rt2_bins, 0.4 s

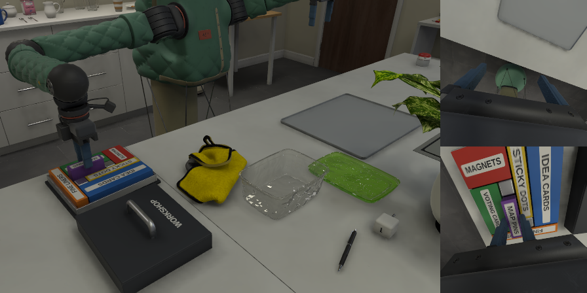R 543 -877 79, 0 0 -100, 100 -8 0, 26. L 634 97 306, 0 0 -100, 0 -100 0, 110. Base. Camera 1334 -1222 573, -59 64 -50, 73 68 0

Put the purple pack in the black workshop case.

0 128 128 112 128 128 128 253 128 128 128 128 128 128 0 128 128 128
